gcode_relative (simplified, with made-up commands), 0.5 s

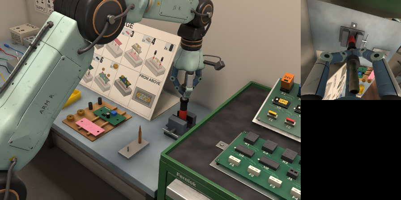R 552 113 148, -1 0 -100, -100 7 1, 3, tips 0 -7 143, 11 7 144, -8 2 142. Base. Camera -31 -481 641, 51 67 -54, 81 -59 3

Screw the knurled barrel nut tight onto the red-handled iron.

G91 G1 X-0.4 Y0.7 Z1.3 A0.0 B0.0 C0.0 S0.0
